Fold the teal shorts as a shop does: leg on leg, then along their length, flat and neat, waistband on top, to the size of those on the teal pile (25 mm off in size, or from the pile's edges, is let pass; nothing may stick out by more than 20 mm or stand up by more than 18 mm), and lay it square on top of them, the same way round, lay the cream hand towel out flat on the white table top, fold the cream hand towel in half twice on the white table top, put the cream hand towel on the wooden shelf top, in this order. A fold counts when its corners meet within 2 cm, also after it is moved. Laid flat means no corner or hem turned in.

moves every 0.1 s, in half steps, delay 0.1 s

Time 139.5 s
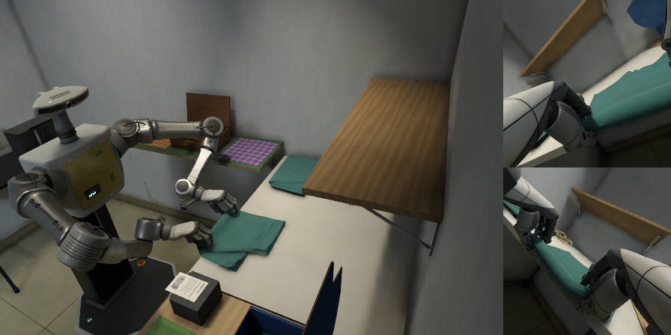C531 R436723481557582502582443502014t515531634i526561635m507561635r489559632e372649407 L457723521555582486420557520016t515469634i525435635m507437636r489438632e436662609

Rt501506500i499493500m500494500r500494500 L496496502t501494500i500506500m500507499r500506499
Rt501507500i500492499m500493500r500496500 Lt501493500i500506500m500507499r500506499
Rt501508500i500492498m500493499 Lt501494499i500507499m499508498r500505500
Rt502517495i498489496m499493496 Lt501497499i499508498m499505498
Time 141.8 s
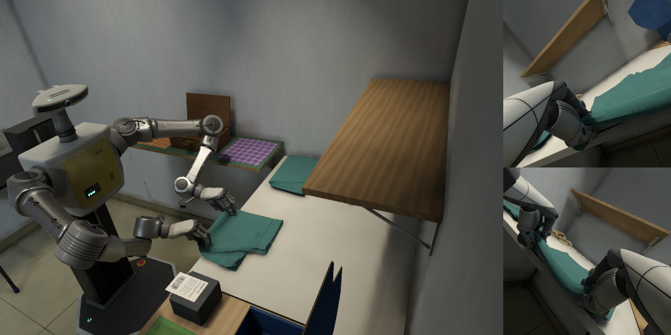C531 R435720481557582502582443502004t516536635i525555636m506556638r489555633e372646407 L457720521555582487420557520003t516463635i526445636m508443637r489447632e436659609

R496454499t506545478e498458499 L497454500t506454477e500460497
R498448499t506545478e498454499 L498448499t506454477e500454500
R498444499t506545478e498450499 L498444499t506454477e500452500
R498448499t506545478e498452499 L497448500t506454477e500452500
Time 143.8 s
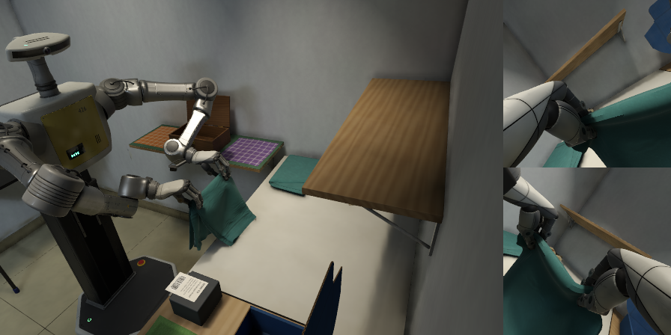C531 R436675481557582502582443502003t516536635i525554636m507556638r489555633e372601407 L457675521555582487420557520003t516463635i526445636m505444638r489448631e436614609

R496462499t506545478e500464500 L497462500t507454477e500464497
R497460500t506545478e502462501 L497458500t507454477e500462497
R498460499t506545478e500462500 L497458500t507454477e500462497
R496458499t506545478e500460500 L497458500t507454477e500460500
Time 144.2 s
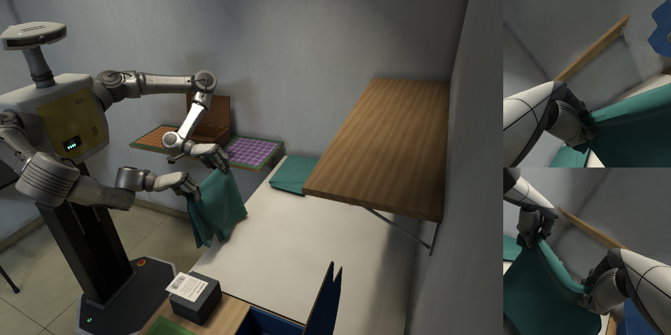C531 R435667481557582502582443502003t516536635i525554636m507556638r489555633e372593407 L457667521555582487420557520003t516463635i526445636m505444638r489448631e436606609

R496458499t506545478e500460500 L497458500t507454477e500460497
R496456499t506545478e500460500 L497456500t507454477e500460497
R498456499t506545478e500460500 L497456500t507454477e500460497
R498458499t506545478e500460500 L497456500t507454477e500460497
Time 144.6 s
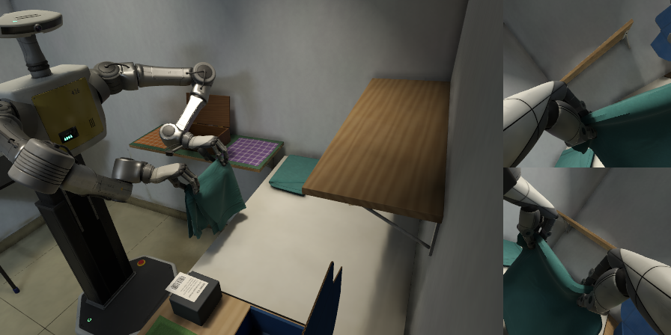C531 R435658481557582502582443502003t516536635i525555636m507556638r489555633e372585407 L457658521555582487420557520003t516463635i526445636m505444638r489448631e436597609

R496458499t506545478e500460500 L497458500t507454477e500460497
R496456499t506545478e500458500 L497456500t507454477e500460497
R497458498t506545478e500460500 L496456499t507454477e500460497
R497464498t506545478e502462501 L497462500t507454477e499462494
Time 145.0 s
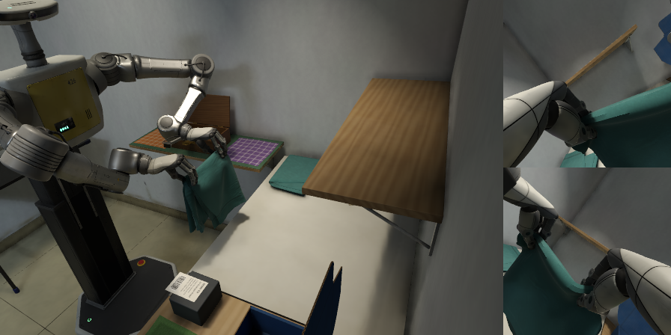C531 R435649481557582502582443502003t516536635i525555636m507556638r489555633e372576407 L457650521555582487420557520003t516463635i526445636m505444638r489448631e436589609

R496472499t506545478e502468504 L498470499t507454477e502466494
R497480500t506545478e502478504 L498480499t507454477e501478496
R498486499t506545478 L497486500t507454477e500488497
Rt506545478 L497492500t507454477
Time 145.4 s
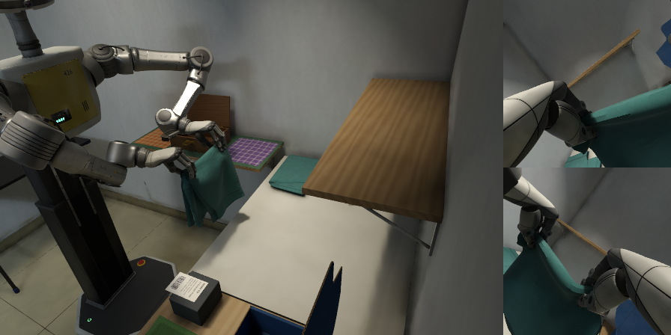C531 R435644481557582502582443502003t516536635i525555636m507556638r489555633e372569407 L457644521555582487420557520003t516463635i526445636m505444638r489448631e436582609

R496496499t506545478 Lt506454477
Rt506545478 Lt507454477
Rt506545478 Lt507454477
Rt506545478 Lt507454477
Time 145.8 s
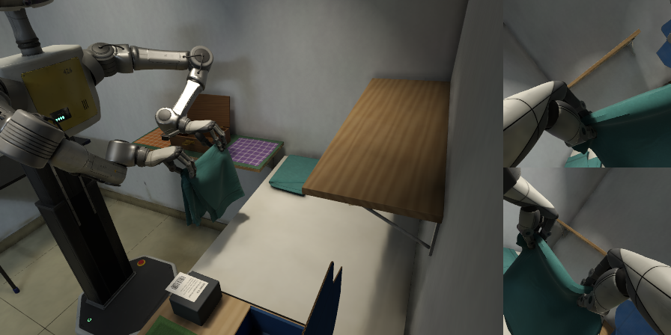C531 R435643481557582502582443502003t516536635i525555636m507556638r489555633e372569407 L457643521555582486420557520003t516463635i526445636m505444638r489448631e436581609

Rt506545478 Lt507454477
Rt506545478 Lt507454477
Rt506545478 Lt507454477
Rt506545478 Lt507454477
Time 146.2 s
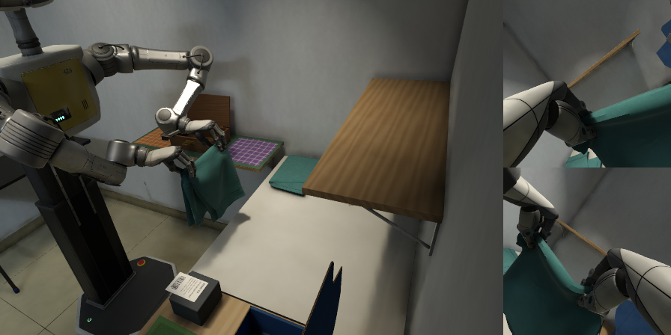C531 R435643481557582502582443502003t516536635i525555636m507556638r489555633e372569407 L457643521555582486420557520003t516463635i526445636m505444638r489448631e436581609

Rt506545478 Lt507454477
Rt506545478 Lt507454477
Rt506545478 Lt507454477
Rt506545478 Lt507454477
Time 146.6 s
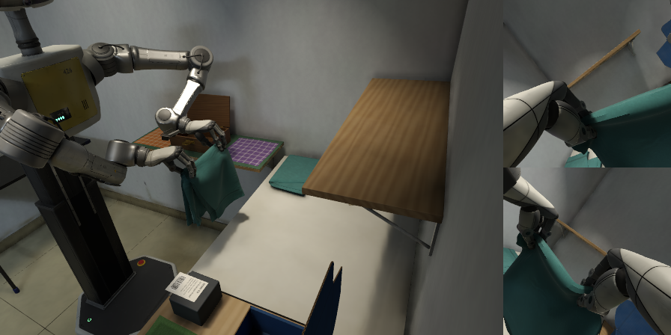C531 R435643481557582502582443502003t516536635i525555636m507556638r489555633e372569407 L457643521555582486420557520003t516463635i526445636m505444638r489448631e436581609

Rt506545478 Lt507454477
Rt506545478 Lt507454477
Rt506545478 Lt507454477
Rt506545478 Lt507454477
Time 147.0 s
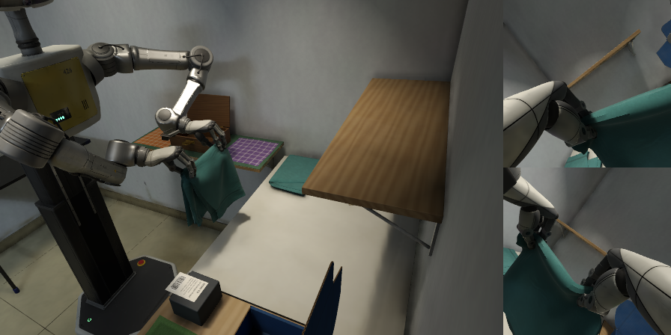C531 R435643481557582502582443502003t516536635i525555636m507556638r489555633e372569407 L457643521555582486420557520003t516463635i526445636m505444638r489448631e436581609

Rt506545478 Lt507454477
Rt506545478 Lt507454477e489526512
Rt506545478 L496496499t507454477e474560533
Rt506545478 Lt506454477e461582541
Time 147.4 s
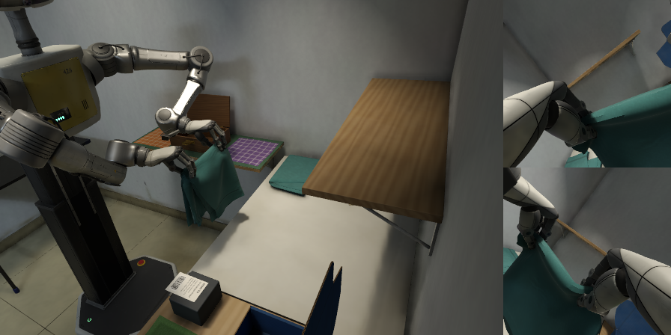C531 R436643481557582502582443502003t516536635i525554636m507556638r489555633e372569407 L457643521555582487420557520003t516463635i526445636m505444638r489448631e435583610

Rt506545478 L496498502t506454477e454588541
Rt506545478 Lt507454477e449590533
Rt506545478 Lt507454477e444590526
Rt506545478 Lt507454477e439592520
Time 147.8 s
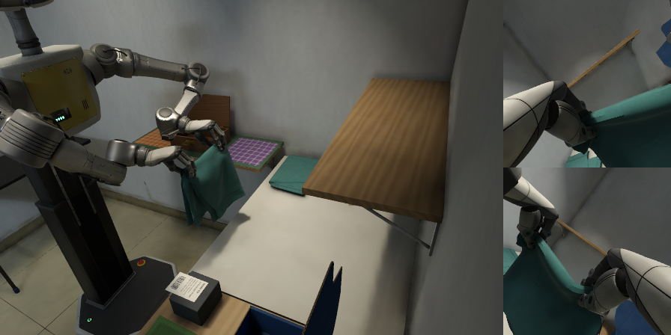C531 R435643481557582502582443502003t516536635i525554636m507556638r489555633e372569407 L457643521555583487420556520003t516463635i526445636m505444638r489448631e426601618

Rt506545478 Lt507454477e433594514
Rt506545478 L497498500t507454477e429596506
Rt506545478 Lt507454477e424594497
Rt506545478 Lt507454477e419592486
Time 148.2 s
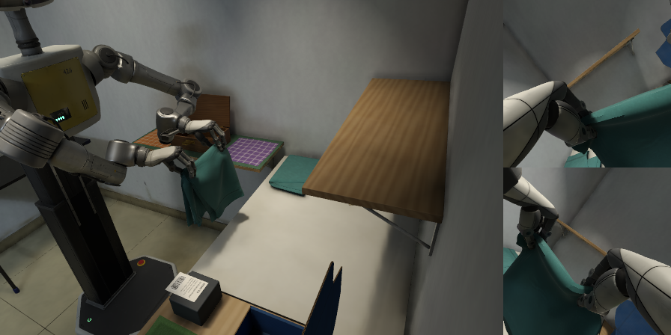C531 R435643481557582502582443502003t516536635i525554636m507556638r489555633e372569407 L457643521554583487420556520003t516463635i526445636m505444638r489448631e412621621

Rt506545478 Lt507454477e413592477
Rt506545478 Lt507454477e409590466
Rt506545478 Lt507454477e405584454
Rt506545478 Lt507454477e403578443
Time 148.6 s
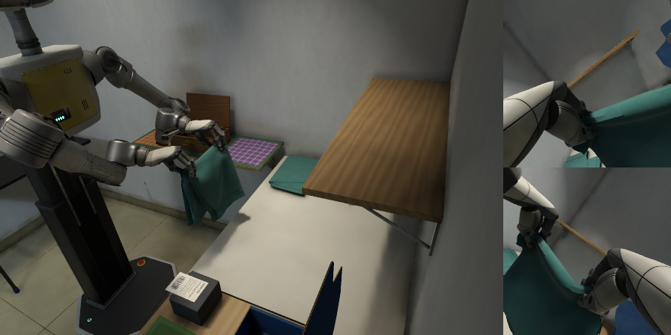C531 R435643481557582502582443502003t516536635i525554636m507556638r489555633e372569407 L457643521555583487420556520003t516463635i526445636m505444638r489448631e394640617

Rt506545478 Lt507454477e401572432
Rt506545478 Lt507454477e401564422
Rt506545478 Lt507454477e404552414
Rt506545478 L497496500t507454477e434532435
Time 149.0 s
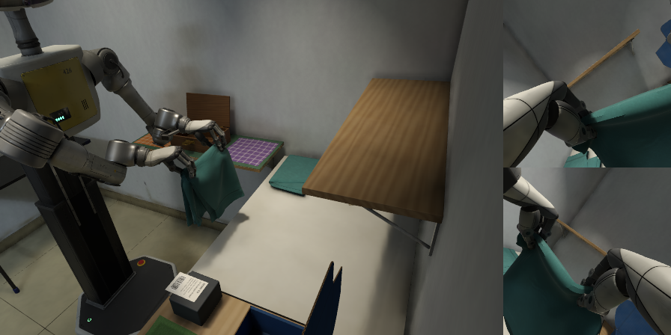C531 R435643481557582502582443502003t516536635i525554636m507556638r489555633e372569407 L457643521555583486420556520003t516463635i526445636m505444638r489448631e373655603

Rt506545478 Lt507454477
Rt506545478 Lt507454477
Rt506545478 Lt507454477
Rt506545478 Lt507454477
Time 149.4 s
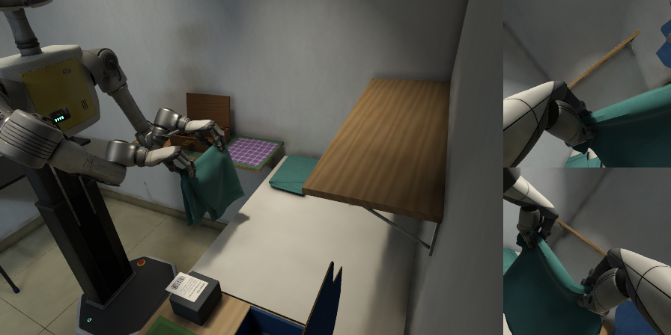C531 R435643481557582502582443502003t516536635i525554636m507556638r489555633e372569407 L457643521555582487420557520003t516463635i526445636m505444638r489448631e364659595

Rt506545478 Lt507454477
Rt506545478 Lt507454477
Rt506545478 Lt507454477
Rt506545478 Lt507454477
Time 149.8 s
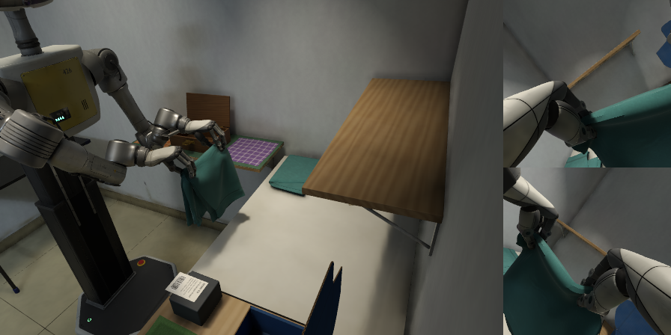C531 R435643481557582502582443502003t516536635i525554636m507556638r489555633e372569407 L457643521555582486420557520003t516463635i526445636m505444638r489448631e364659595

Rt506545478 Lt507454477
Rt506545478 Lt507454477 B502500502
Rt506545478 Lt507454477 B508501507
Rt506545478 Lt507454477 B517502514
Rt506545478 Lt507454477 B525503521
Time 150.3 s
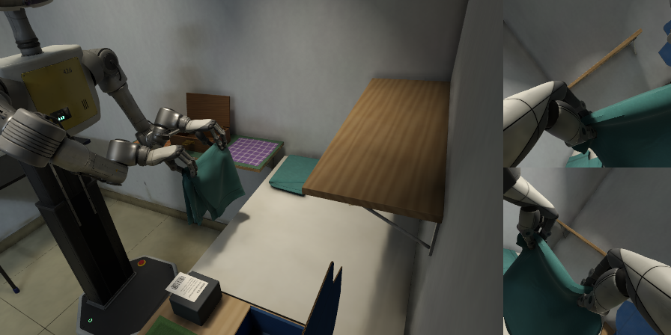C531 R437642482557582502582443503003t516536635i525554636m507556638r489555633e374569408 L458642523556582487420557519003t516463635i526445636m505444638r489448631e365659595

Rt506545478 Lt507454477 B533504528
Rt506545478 Lt507454477 B540505533
Rt506545478 Lt507454477 B546506538
Rt506545478 Lt507454477 B550507542
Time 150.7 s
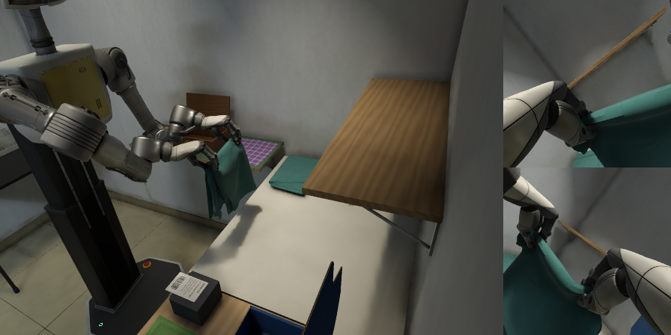C531 R457643489557582507581443510003t516536635i525554636m507556638r489555633e397569410 L474643532556582492419557512003t516463635i526445636m505444638r489448631e373659595

Rt506545478 Lt507454477 B553507544
Rt506545478 Lt507454477 B553507545
Rt506545478 Lt507454477 B553508545
Rt506545478 Lt507454477 B551507544
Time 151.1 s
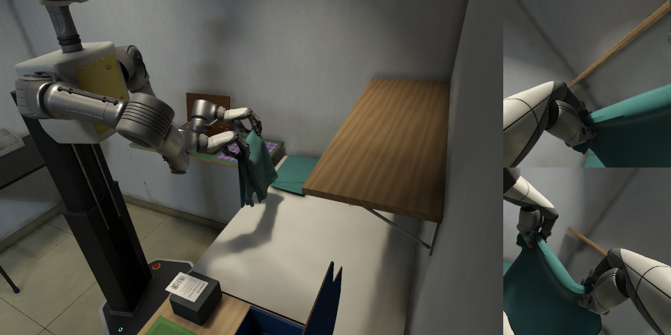C531 R483643504555582515579443521003t516536635i525554636m506556638r489555633e434569417 L495643549557582500418557501003t516463635i526445636m505444638r489448631e385659598

Rt506545478 Lt507454477 B548506540
Rt506545478 Lt507454477 B543506536
Rt506545478 Lt507454477 B537505531
Rt506545478 Lt507454477 B530504525
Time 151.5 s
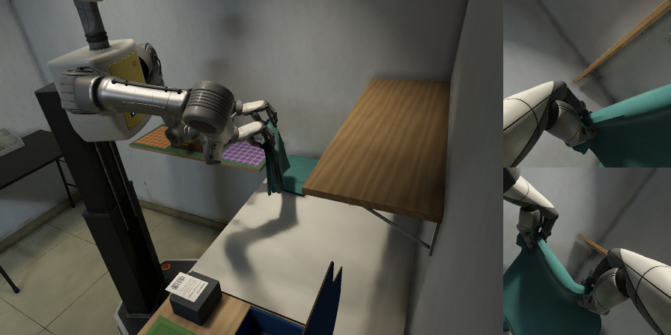C531 R505643521553582521577443530003t516536635i525554636m506556638r489555633e467569429 L511643566556582506418557491003t516463635i526445636m505444638r489448631e397659603

Rt506545478 Lt507454477 B522502519
Rt506545478 Lt507454477 B513501511
Rt506545478 Lt507454477
Rt506545478 Lt507454477
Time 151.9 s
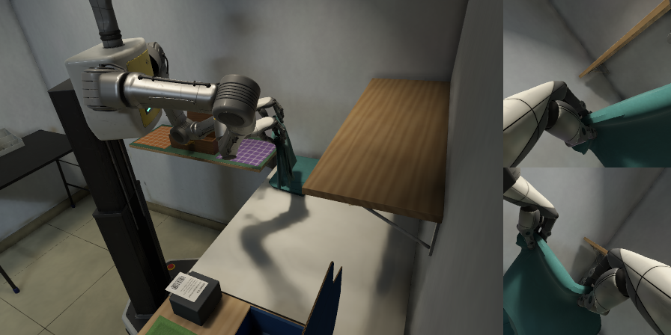C531 R513643528552582524575443533003t516536635i525554636m506556638r489555633e482569436 L517643574556582509419557487003t516463635i526445636m505444638r489448631e402659605

Rt506545478 Lt507454477
Rt506545478 Lt507454477
Rt506545478 Lt507454477
Rt506545478 Lt507454477
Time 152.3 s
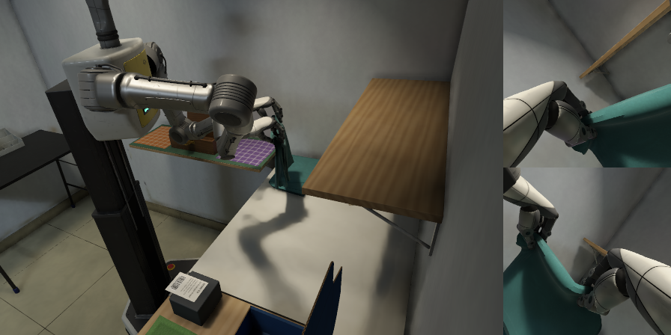C531 R512643528552582524575443533003t516536635i525554636m506556638r489555633e482569436 L516643573556582509419557487003t516463635i526445636m505444638r489448631e402659605

Rt506545478 Lt507454477
Rt506545478 Lt507454477
Rt506545478 Lt507454477
Rt506545478 Lt507454477
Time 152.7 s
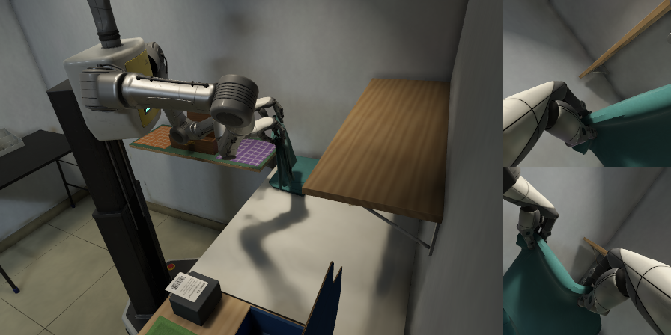C531 R512643528552582524575443533003t516536635i525554636m506556638r489555633e482569436 L517643573556582509419557487003t516463635i526445636m505444638r489448631e402659605

Rt506545478 Lt507454477
Rt506545478 Lt507454477
Rt506545478 Lt507454477
Rt506545478 Lt507454477
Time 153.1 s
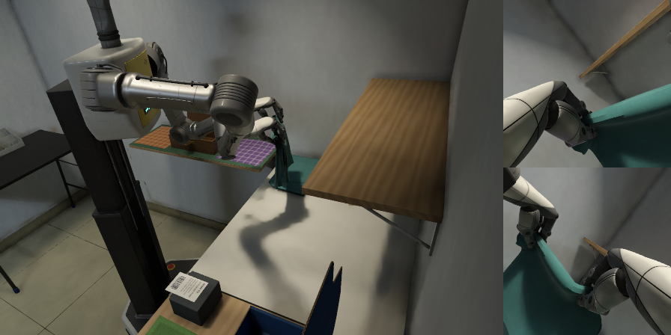C531 R512643528552582524575443533003t516536635i525554636m506556638r489555633e482569436 L517643573556582509419557487003t516463635i526445636m505444638r489448631e402659605

Rt506545478 Lt507454477
Rt506545478 Lt507454477
Rt506545478 Lt507454477
Rt506545478 Lt507454477
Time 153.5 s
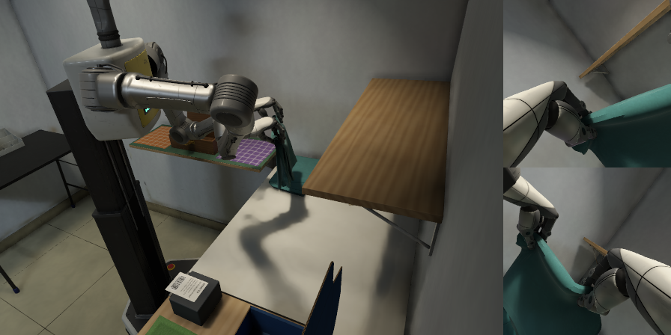C531 R512643528552582524575443533003t516536635i525554636m506556638r489555633e482569436 L516643573556582509419557487003t516463635i526445636m505444638r489448631e402659605

Rt506545478 Lt507454477
Rt506545478 Lt507454477
Rt506545478 Lt507454477
Rt506545478 Lt507454477
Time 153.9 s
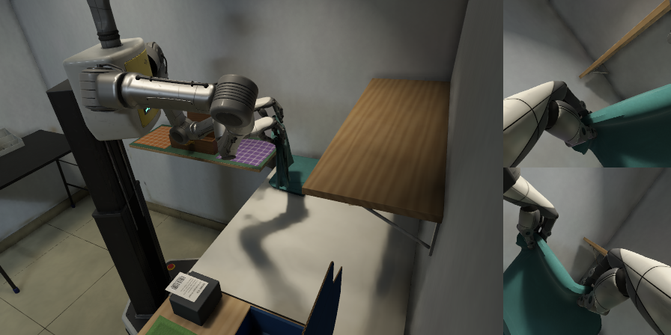C531 R512643528552582524575443533003t516536635i525554636m506556638r489555633e482569436 L516643573556582509419557487003t516463635i526445636m505444638r489448631e402659605

Rt506545478 Lt507454477
Rt506545478 Lt507454477
Rt506545478 Lt507454477
Rt506545478 Lt507454477
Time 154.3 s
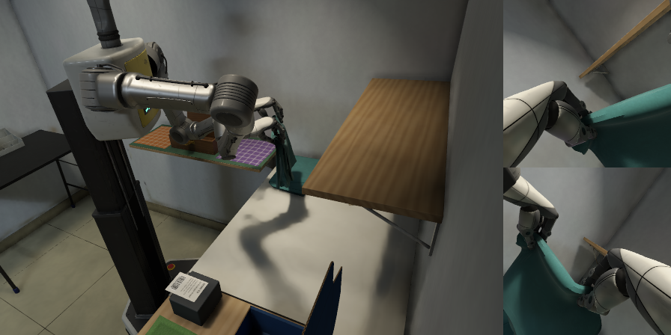C531 R512643528552582524575443533003t516536635i525554636m506556638r489555633e482569436 L516643573556582509419557487003t516463635i526445636m505444638r489448631e402659605

Rt506545478 Lt507454477
Rt506545478 Lt507454477
Rt506545478 Lt507454477
Rt506545478 Lt507454477
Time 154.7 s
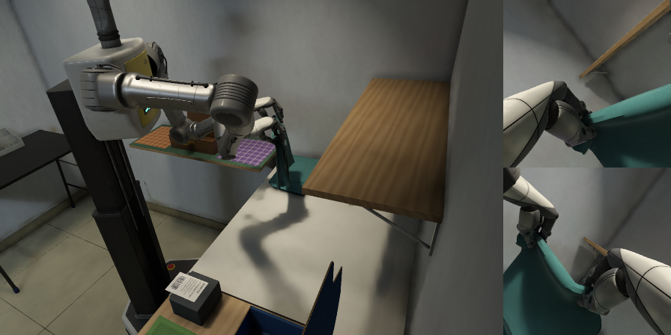C531 R512643528552582524575443533003t516536635i525554636m506556638r489555633e482569436 L516643573556582509419557487003t516463635i526445636m505444638r489448631e402659605

Rt506545478 Lt507454477
Rt506545478 Lt507454477
Rt506545478 Lt507454477
Rt506545478 Lt507454477
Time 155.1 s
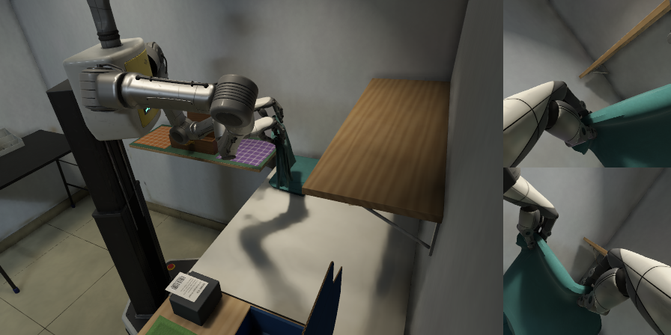C531 R512643528552582524575443533003t516536635i525554636m506556638r489555633e482569436 L516643573556582509419557487003t516463635i526445636m505444638r489448631e402659605

Rt506545478 Lt507454477
Rt506545478 Lt507454477
Rt506545478 Lt507454477
R502498501500500500500t506545478 L502498501t507454477
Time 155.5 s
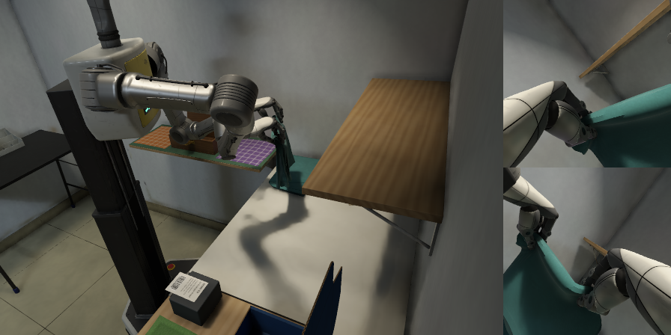C531 R512643528552582524575443533003t516536635i525554636m506556638r489555633e482569436 L516643573556582509419557487003t516463635i526445636m505444638r489448631e402659605

R506500505500502500500t506545478 L509500504500502500500t507454477
R513502509500504500500t506545478 L521502508500504500500t507454477
R521504512500506503500t506545478 L531502512500506503500t507454477
R528504515500506503500t506545478e506500519 L539502514500506503500t507454477
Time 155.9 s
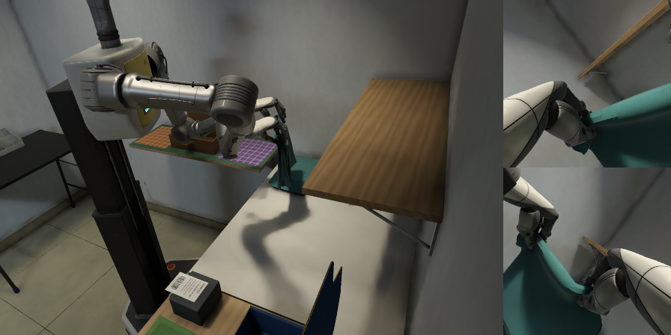C531 R515644529552582523576443531003t516536635i525554636m506556638r489555633e483570437 L520644574556583508418556489003t516463635i526445636m505444638r489448631e404659607

R533504519500508503500t506545478e507504525 L546504516500508503500t507454477
R535504520500508503500t506545478e507502527 L547504517500508503500t507454477
R535504520500508503500t506545478e506508529 L546504518502508501500t507454477
R535504520502508501500t506545478e506508529 L547504517500508500500t507454477
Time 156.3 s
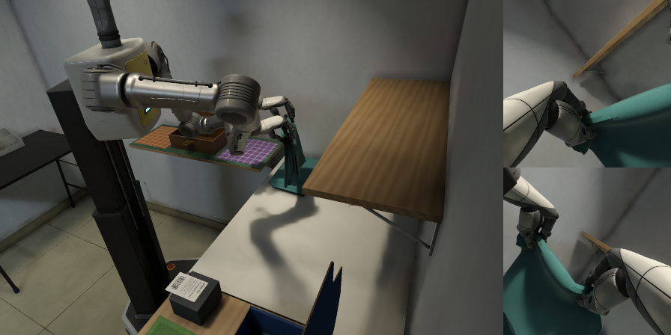C531 R523645533551584520579445527003t516536635i525554636m506556638r489555633e484570442 L530645578554584506416554494003t516463635i526445636m505444638r489448631e412656612

R535506520502508501500t506545478 L547504517499510502500t507454477
R535504520499508502500t506545478 L550504516500510503500t507454477
R536504519499510502500t506545478 L549504518500508503500t507454477
R536504519500508503500t506545478e505506534 L548504515500508503500t507454477
